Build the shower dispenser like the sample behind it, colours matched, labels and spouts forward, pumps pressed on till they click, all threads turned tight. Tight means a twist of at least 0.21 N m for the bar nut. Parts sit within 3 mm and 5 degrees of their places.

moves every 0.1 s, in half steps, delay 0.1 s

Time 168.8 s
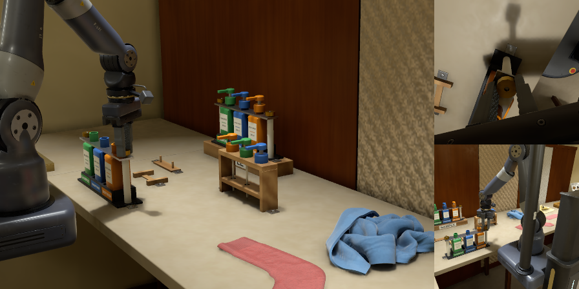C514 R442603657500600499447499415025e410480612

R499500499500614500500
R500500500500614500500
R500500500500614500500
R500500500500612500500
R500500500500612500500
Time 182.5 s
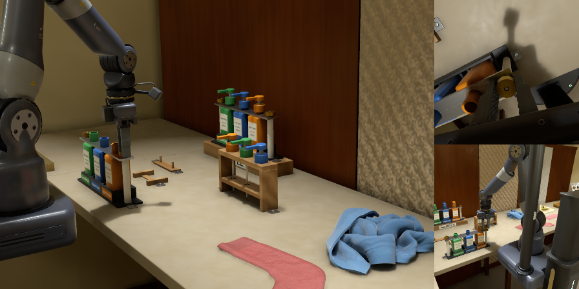C514 R442603657501600499528499404025e410481612

R500500497500602500500
R500500497500610500500
R500500497500612500500
R500500497501612499500
R501500499501612499500
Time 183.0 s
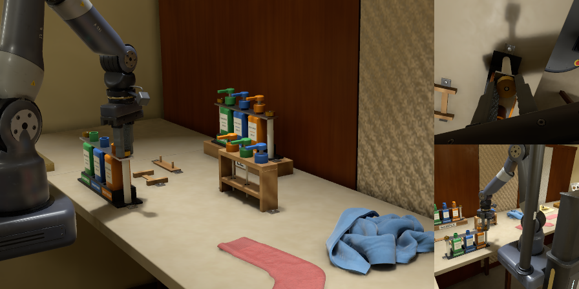C514 R442603657500600499438499422025e410481612

R501500499501614499500
R501500499501614499500
R501500499501612499500
R501500499500612497500
R501500499500612497500
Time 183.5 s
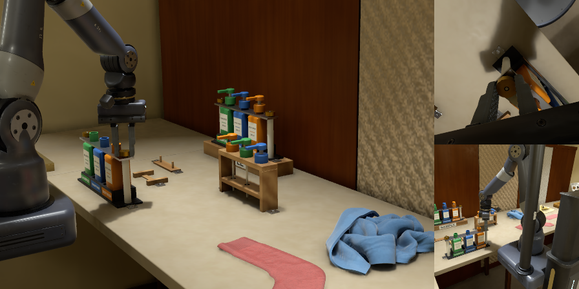C514 R442603657500600499401500515025e410481612

R501500499500612497500
R501500499500614497500
R501500499500612497500
R501500499499614499500
R501500499499614499500
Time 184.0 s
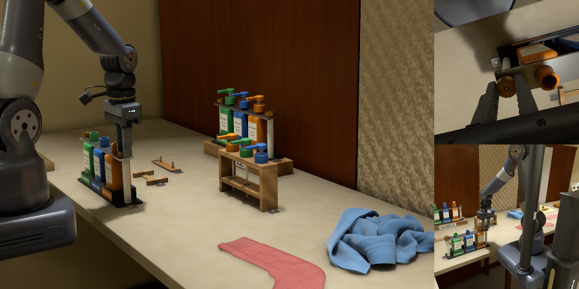C514 R442603657500600499464501593025e410481612

R501500499499612499500
R501500499499614499500
R501500499499612499500
R501500499499612499500
R501500499499614499500
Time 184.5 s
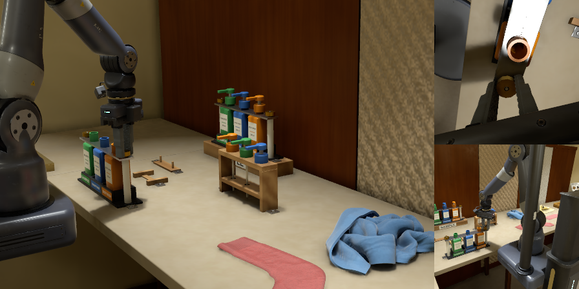C514 R442603657500600500563500577025e410481612

R500500497499612499500
R500500497499612499500
R500500497499608499500
R500500497499592499500
R500500497499570499500
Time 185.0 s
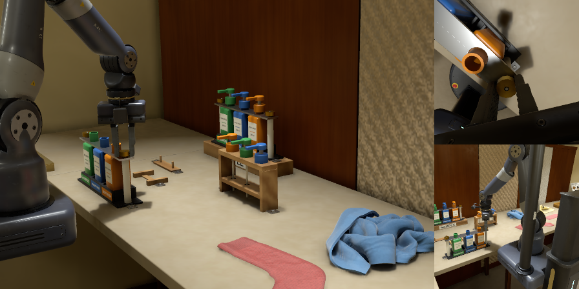C514 R442603657500600499599500487025e410481612

R500500497499538499500
R500500497499512499500
hold
hold
R500500497500500500512
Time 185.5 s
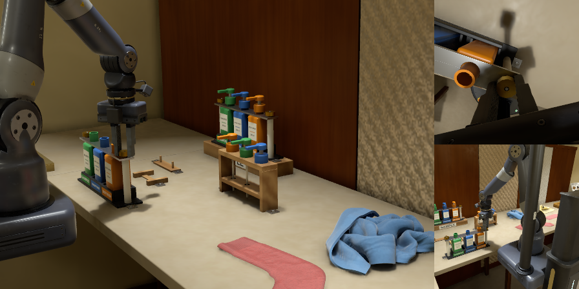C514 R442604657500600499593500463025e410481612

hold
R501500499
hold
R500500500499486499500
R500500500499462499500
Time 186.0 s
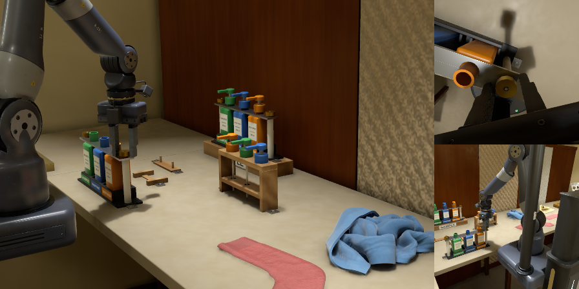C514 R442604657500600499593500464037e410481613

R501498499500434500500
R500498497501406501500
R500498497501394501500
R500500497500388500500
R500500500500386500500
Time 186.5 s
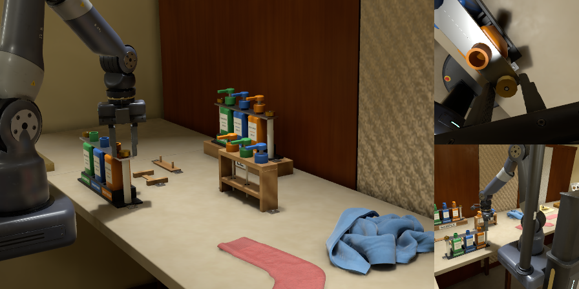C514 R442604657500600499587500549037e410481612

R500500500500388500500
R501498499500388500500
R500498497499388501500
R500500497499388501500
R500500500500388500500
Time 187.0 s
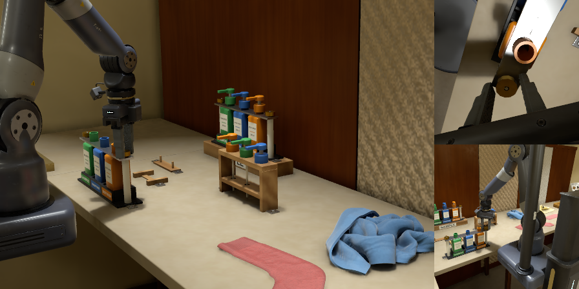C514 R442604657500600499512501599037e410481613

R499500499500388500500
R500500497500388500500
R501500499499386501500
R501498499499388501500
R499498499501388501500
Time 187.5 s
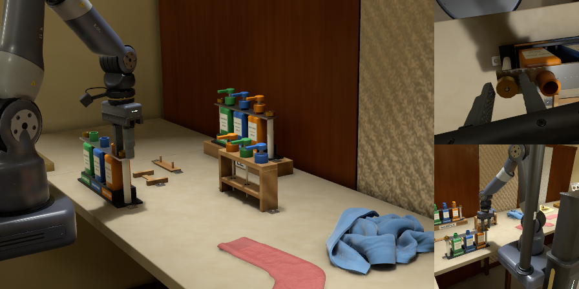C514 R442604657500600499420501560037e410481613

R499498499501388501500
R501500499500388500500
R501500499500386500500
R500500497500388500500
R499500499500388500500
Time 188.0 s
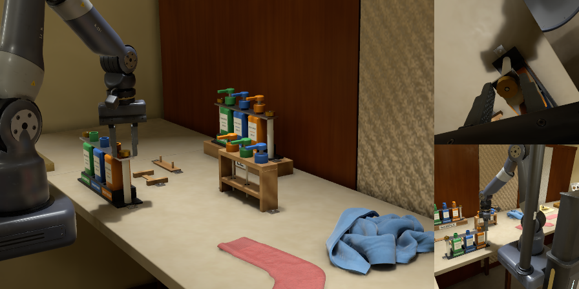C514 R442604657500600499413500451037e410481612

R500498500500386500500
R500498500500388500500
R500500497500390500500
R500500497500388500500
R501500499500398500500
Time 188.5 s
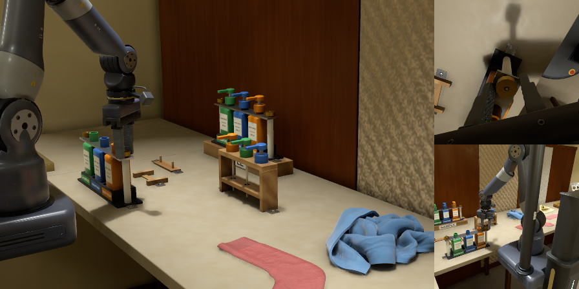C514 R442604657500600499489499401037e410481613

R501498499500420500500
R500498497500448500463
R499498499500476500500
hold
hold
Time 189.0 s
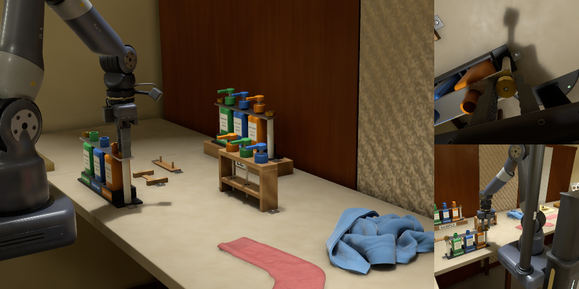C514 R442604657500600499540499409026e410481612

hold
hold
R501500499500514500500
R501500499500538500500
R501500499500566500500
R500500497500592500500
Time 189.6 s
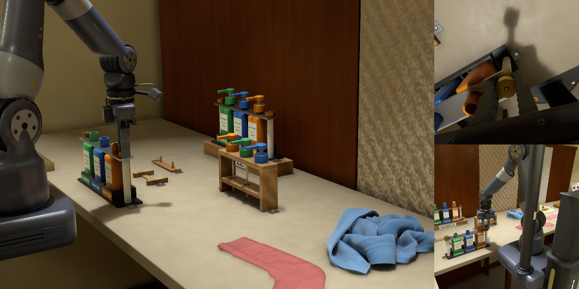C514 R442604657500600499522499402025e410481613

R500500497500606500500
R500500497500610500500
R501500499500610500500
R501500499500610500500
R501500499501610499500
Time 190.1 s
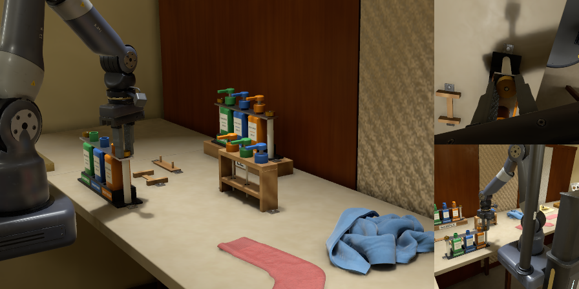C514 R442604657500600499431499428025e410481613

R501500499501614499500
R501500499499612499500
R501500499499610499500
R501500499500612497500
R501500499500612497500
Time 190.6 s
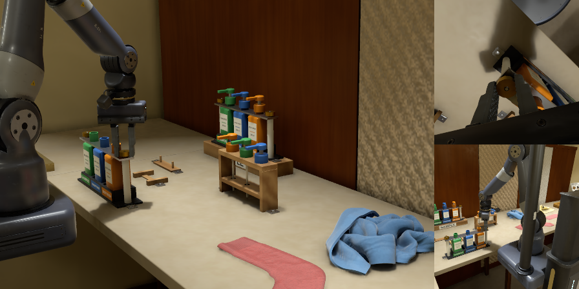C514 R442604657500600499403500523025e410481613

R501500499500612497500
R501500499500614497500
R501500499499612499500
R500500497499610499500
R500500497499612499500
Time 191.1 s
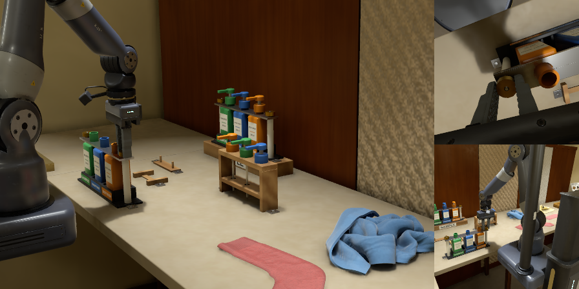C514 R442604657500600499471501596025e410481613

R500500497499612499500
R500500497499600499500
R501500499499580499500
R501500499499552499500
R501500499499524499500
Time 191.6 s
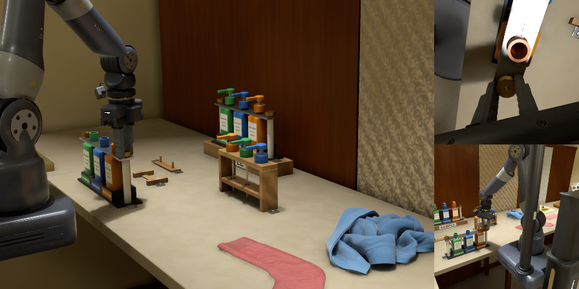C514 R442604657500600500555501584025e410481613

hold
hold
R500500497499514499500
R500500497499530499500
R500500497500534500500
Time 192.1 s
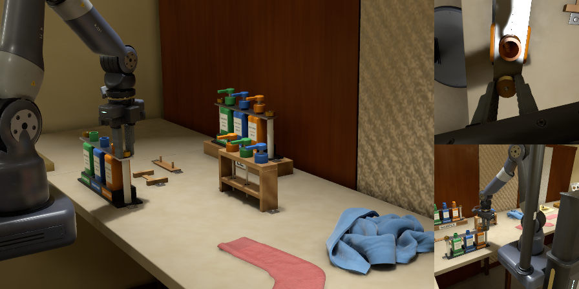C514 R442604657500600499565500576025e410481613

R501500499500534500500
R501500499500534500500
R501500499500536500500
R501500499500536500500
R500500497500534500500
